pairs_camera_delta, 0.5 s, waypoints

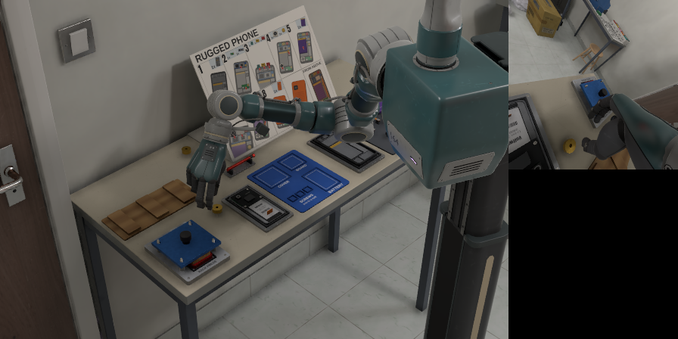R -103 66 1818, -9 78 62, -31 57 -76, 36, tips 15 21 124, 24 72 125, 6 72 125, -10 40 66, -22 39 60. Base. Camera 1205, -2 -80 -60

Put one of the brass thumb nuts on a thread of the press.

position x=+13 y=-2 z=+35 rotation rx=-2.0 ry=+4.0 rz=-5.2 thumb thumb_x=+0 thumb_y=+0 thumb_z=+0 index index_x=+0 index_y=+0 index_z=+0 middle middle_x=+0 middle_y=+0 middle_z=+0 ring ring_x=+0 ring_y=+0 ring_z=-1 little little_x=+0 little_y=+0 little_z=+0 | base forward=+0 left=+0 turn_left=+0.0
